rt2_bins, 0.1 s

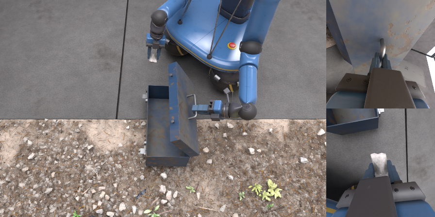R 386 -132 211, 25 4 -97, 70 -69 16, 38. L 500 259 267, 45 -81 -38, 26 -29 92, 12. Camera 1003 543 1267, -35 -34 -87, -70 71 1

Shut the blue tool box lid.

0 128 128 128 128 128 128 178 128 128 128 128 128 128 255
